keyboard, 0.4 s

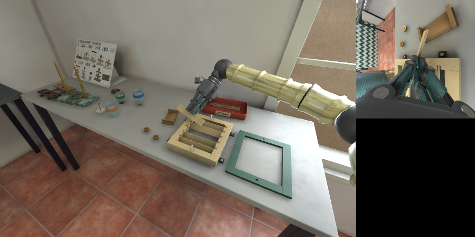R 65 408 626, -60 71 -37, 55 71 45, 5. Base. Camera 501, 0 59 81, 100 0 0

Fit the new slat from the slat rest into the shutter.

> d51 s33 i4 q19 l6 x5
